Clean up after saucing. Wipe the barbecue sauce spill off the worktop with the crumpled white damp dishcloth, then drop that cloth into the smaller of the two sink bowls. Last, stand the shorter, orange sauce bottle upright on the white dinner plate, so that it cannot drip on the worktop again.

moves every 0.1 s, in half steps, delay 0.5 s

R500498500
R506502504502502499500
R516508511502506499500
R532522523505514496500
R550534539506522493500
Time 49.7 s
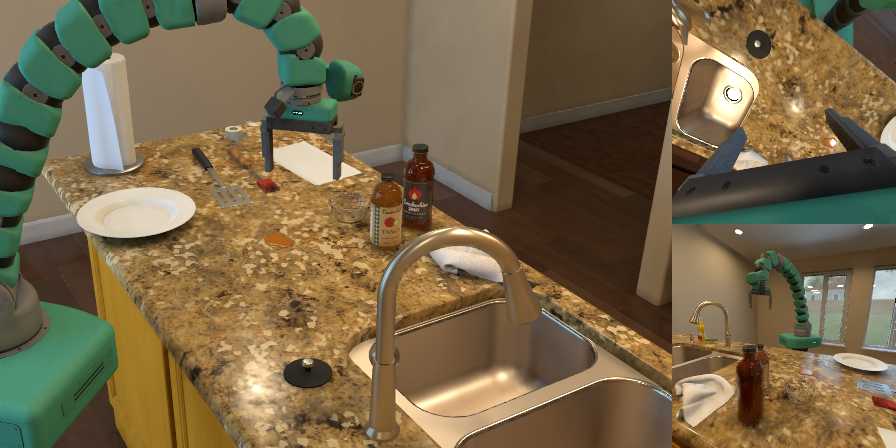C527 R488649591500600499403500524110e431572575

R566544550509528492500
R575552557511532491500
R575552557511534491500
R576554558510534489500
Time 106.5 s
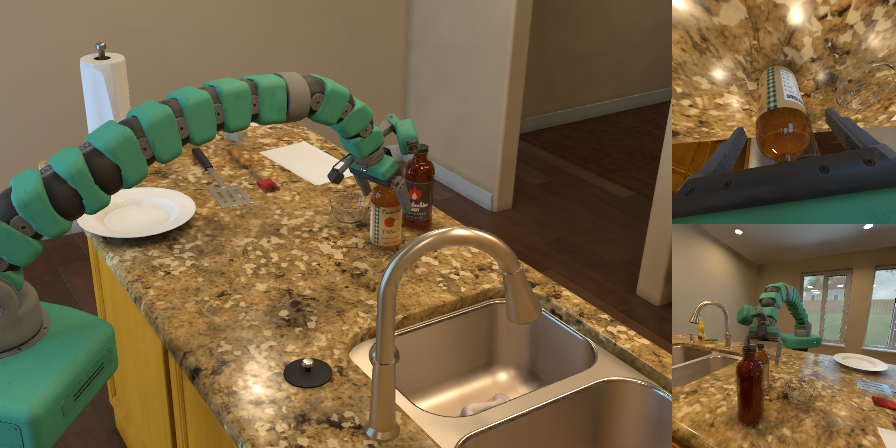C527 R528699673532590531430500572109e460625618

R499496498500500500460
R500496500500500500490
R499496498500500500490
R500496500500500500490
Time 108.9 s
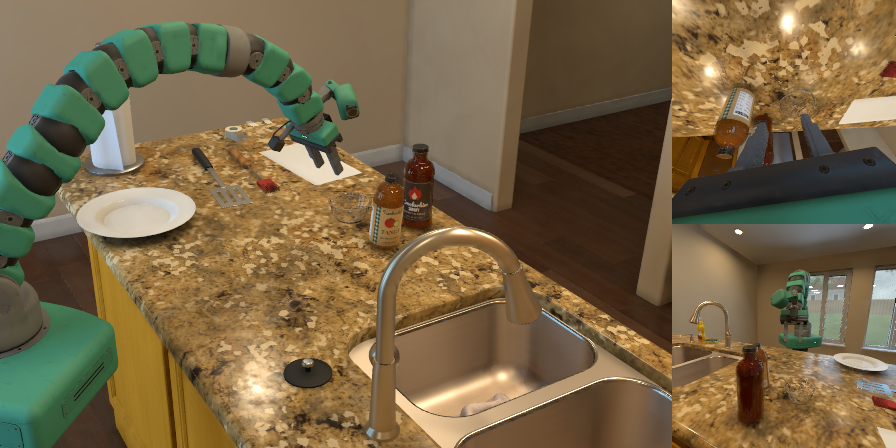C527 R494684680530589534425500567031e434601622

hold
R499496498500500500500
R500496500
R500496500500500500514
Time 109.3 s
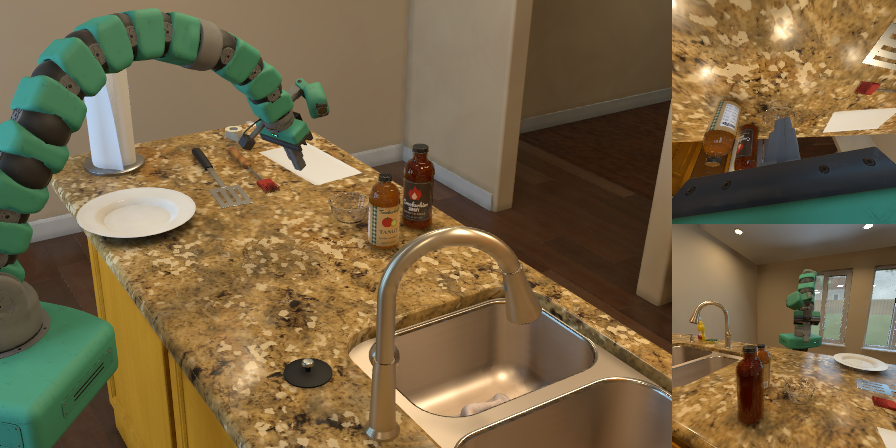C527 R482684682529589534424500565000e422596625

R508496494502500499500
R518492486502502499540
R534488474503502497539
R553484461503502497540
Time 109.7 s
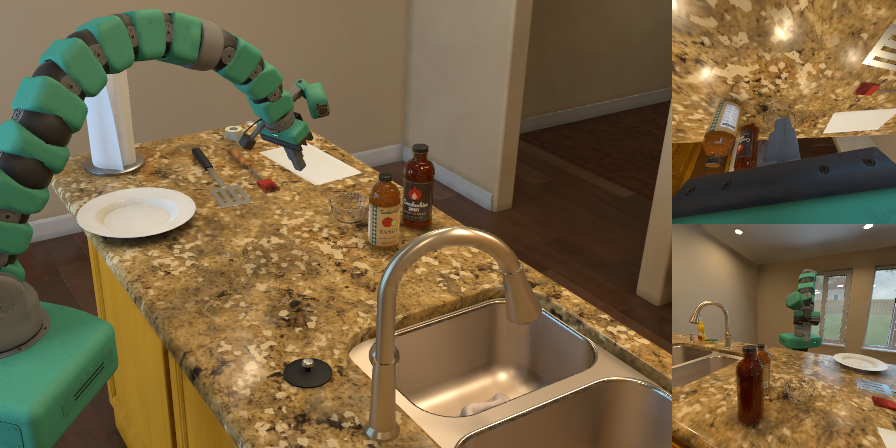C527 R481684682529590534424500565000e422597625

R570482452505504496540
R583482450507506495530
R585486456507506495500
R585490460504504494500
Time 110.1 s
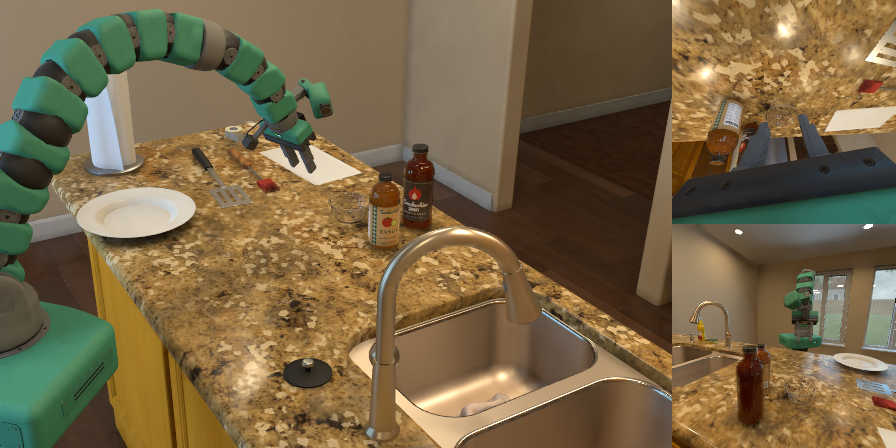C527 R484683681529589534424500565052e423596624

R578496468
R573504472503502497500
R562504482505502496500
R545500487
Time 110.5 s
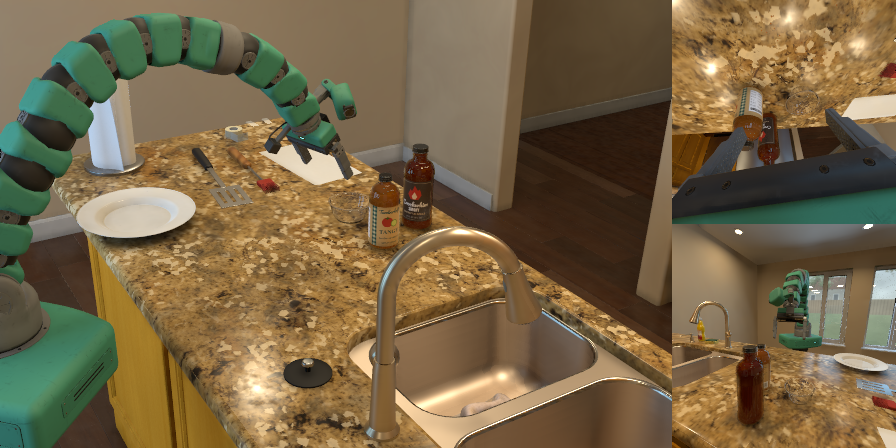C527 R499680672533587537426499567110e432596616

R523500492501502497500
R510500498
hold
hold
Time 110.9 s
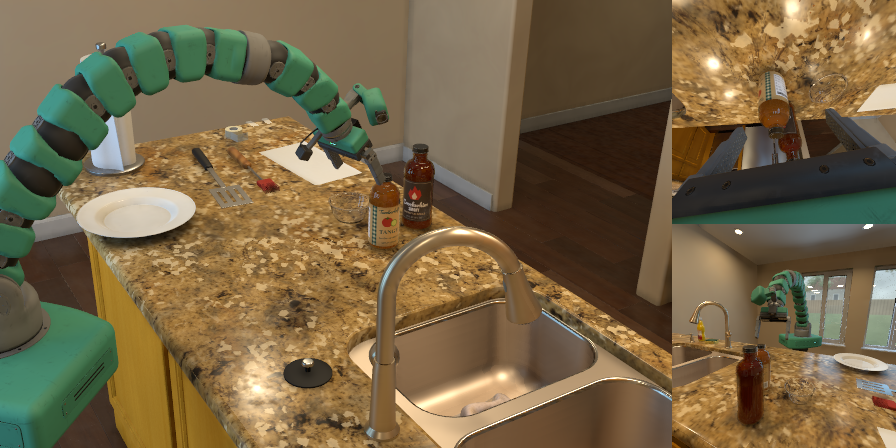C527 R515680666535586538427500568110e444600611

R502504504
R505514507
R515528513
R519538518
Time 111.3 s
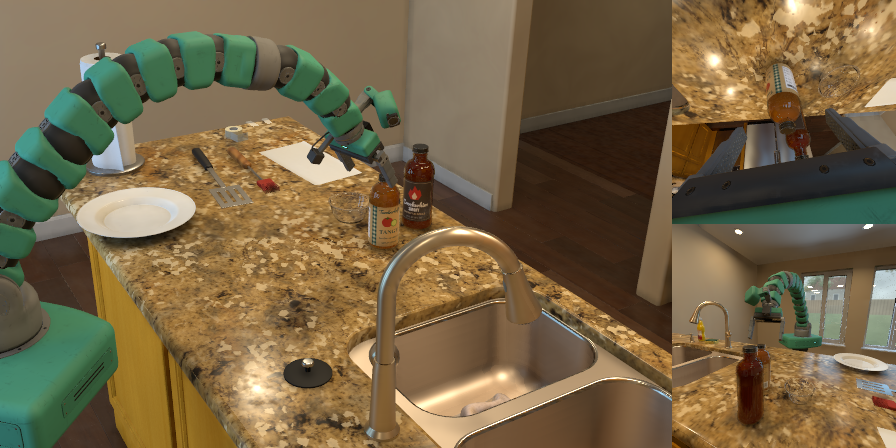C527 R519680665536585538428500569110e448603609

R523548523
R522554525
R523554523
R520548520
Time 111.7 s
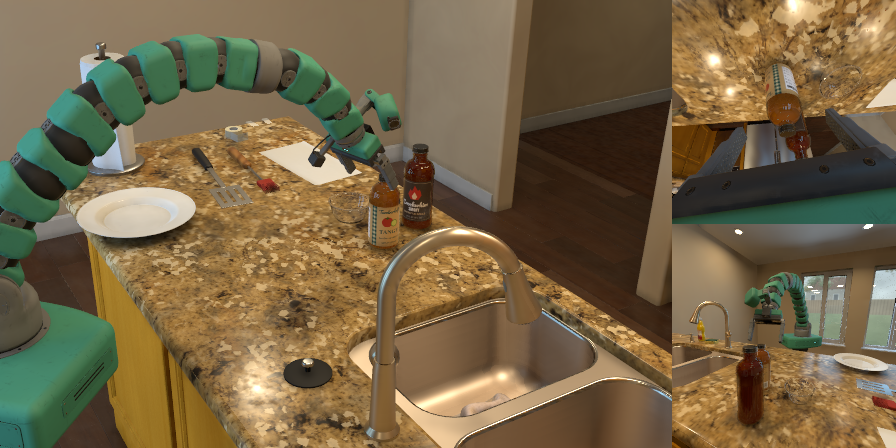C527 R520683666536585538428500569110e449604610

R515536515
R511522510
hold
hold
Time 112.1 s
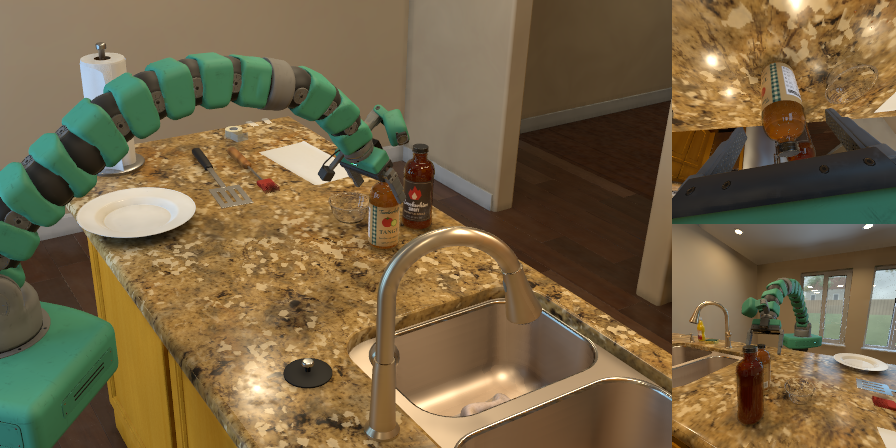C527 R525693671536585538428500569110e454613614

R499498498502500499460
R499500498500500500460
R499498498500500500460
R499498498500500500460
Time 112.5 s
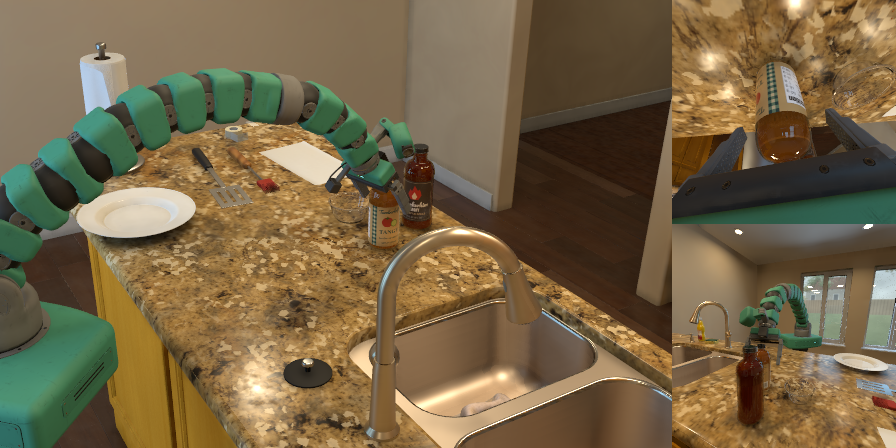C527 R528700674536585538428500569110e458621617

R499498498500500500490
R499498498500500500490
R499498498500500500490
hold
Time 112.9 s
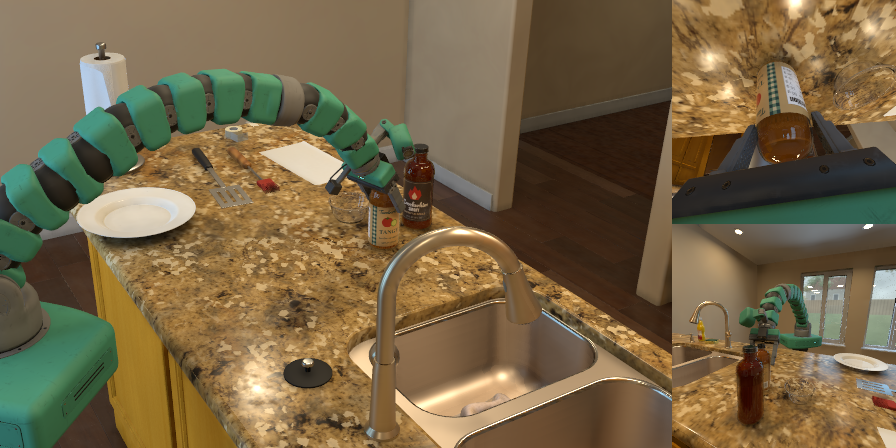C527 R528700674537585538428500569066e458622617

hold
hold
hold
R499492498
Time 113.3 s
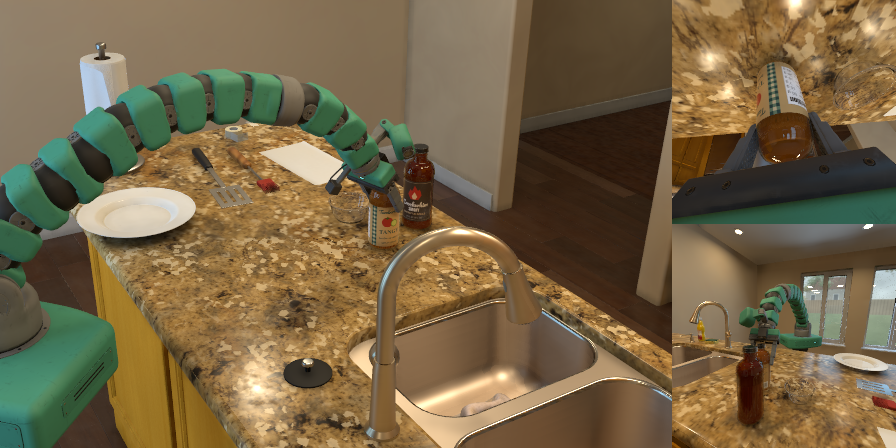C527 R528700674536585539428500569066e458622617

R500488500
R500478500
R499468498
R499466498
